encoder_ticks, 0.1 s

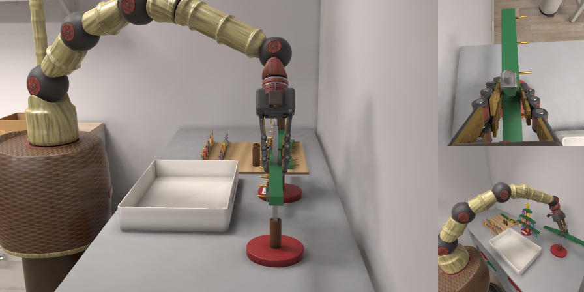R joints 31 44 17 52 -33 59 85, 673 -529 1068, -8 -49 -87, -99 17 0, 27. Torso joints 273. Base. Camera 472 -1615 1410, 6 96 -26, 100 -7 -3
2396,2545,2247,2641,1674,2722,3012,27,273,0,0,2048

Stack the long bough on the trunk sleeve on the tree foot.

2396,2567,2267,2642,1660,2685,3039,19,273,0,0,2048
